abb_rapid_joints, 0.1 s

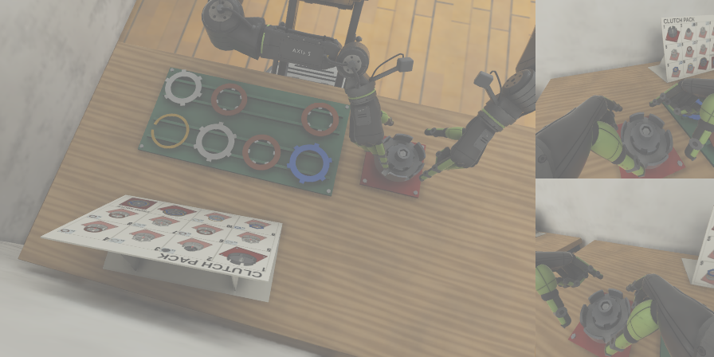R joints 83 -5 -88 82 43 -60 108, 488 255 99, -3 59 -81, 100 4 0, 70, tips 14 -13 123, 15 102 125, 6 44 74, -10 41 65, -21 39 59. L joints 72 82 -73 100 107 -44 21, 493 347 102, 1 -56 -83, -100 -1 0, 72, tips 15 12 123, 15 -105 124, 6 -44 74, -10 -41 65, -22 -39 59. Torso joints 379. Base. Camera 873 87 881, -29 -11 -95, -25 97 -3
T_ROB_R: MoveAbsJ [83.3,-5.4,-87.8,81.9,43.0,-60.0,107.9], vmax, fine, tool0;
T_ROB_R: g_MoveTo 70.3;
T_ROB_R: Set_thumb [14.4,-12.8,122.8];
T_ROB_R: Set_index [15.3,101.7,125.0];
T_ROB_R: Set_middle [5.9,43.5,74.1];
T_ROB_R: Set_ring [-9.6,41.0,64.5];
T_ROB_R: Set_little [-21.5,38.8,59.3];
T_ROB_L: MoveAbsJ [71.6,82.4,-73.4,100.0,107.5,-43.6,20.6], vmax, fine, tool0;
T_ROB_L: g_MoveTo 71.7;
T_ROB_L: Set_thumb [14.8,12.2,123.0];
T_ROB_L: Set_index [14.9,-105.3,123.8];
T_ROB_L: Set_middle [6.3,-43.7,74.1];
T_ROB_L: Set_ring [-10.1,-40.9,64.6];
T_ROB_L: Set_little [-21.6,-39.2,59.4];
Set_torso [379.4];
Set_base [0.0,0.0,0.0];

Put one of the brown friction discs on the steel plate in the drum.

T_ROB_R: MoveAbsJ [83.3,-5.3,-87.7,82.1,43.0,-60.1,107.9], vmax, fine, tool0;
T_ROB_R: g_MoveTo 70.5;
T_ROB_R: Set_thumb [14.1,-12.9,122.9];
T_ROB_R: Set_index [15.2,105.9,123.3];
T_ROB_R: Set_middle [6.0,43.6,73.6];
T_ROB_R: Set_ring [-9.6,40.0,65.4];
T_ROB_R: Set_little [-21.2,38.9,59.6];
T_ROB_L: MoveAbsJ [71.6,82.4,-73.4,100.1,107.3,-43.6,20.8], vmax, fine, tool0;
T_ROB_L: g_MoveTo 72.3;
T_ROB_L: Set_thumb [14.8,12.2,123.2];
T_ROB_L: Set_index [14.7,-105.1,123.7];
T_ROB_L: Set_middle [6.3,-43.7,74.2];
T_ROB_L: Set_ring [-10.1,-39.9,65.9];
T_ROB_L: Set_little [-20.8,-39.2,58.8];
